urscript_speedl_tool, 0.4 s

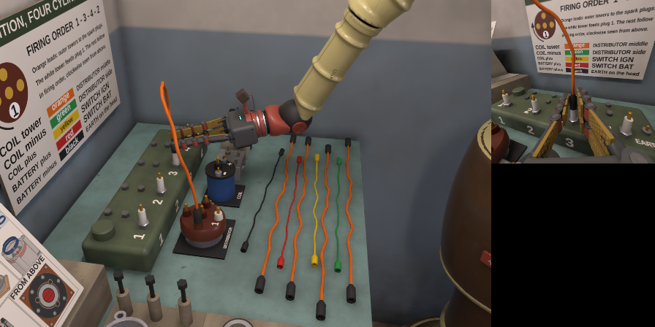R -157 539 906, -98 16 -14, -14 -2 99, 16. Base. Camera 1471, 0 55 83, 100 0 0

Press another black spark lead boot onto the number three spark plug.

speedl(in_tool([-0.003, 0.000, 0.001, 0.00, 0.00, 0.00]), a=5)
rq_move(196)
set_base([0.000, 0.000, 0.000])
